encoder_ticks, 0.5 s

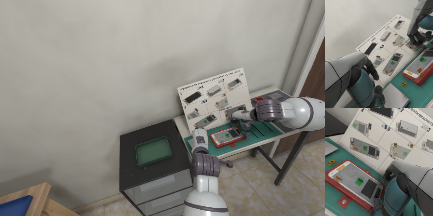R joints 60 41 -45 122 23 -98 67, 666 -171 28, 0 2 -100, 96 -28 -1, 27, tips 25 25 134, 25 91 135, 9 54 93. L joints 50 36 -33 118 29 -49 12, 737 65 79, 48 -21 -85, -67 53 -51, 8, tips 24 -38 133, 26 -78 136, 9 -54 93. Torso joints 474. Camera 353 385 729, 72 -32 -61, -55 -81 -21
2736,2517,1532,3434,2313,937,2807,27,25,25,134,25,91,135,9,54,93,2612,2453,1669,3392,2374,1495,2181,8,24,-38,133,26,-78,136,9,-54,93,474

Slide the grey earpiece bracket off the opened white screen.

2726,2523,1521,3425,2307,964,2812,27,25,25,134,24,91,134,9,54,94,2613,2452,1668,3388,2375,1496,2180,8,24,-38,133,26,-77,136,9,-54,93,475
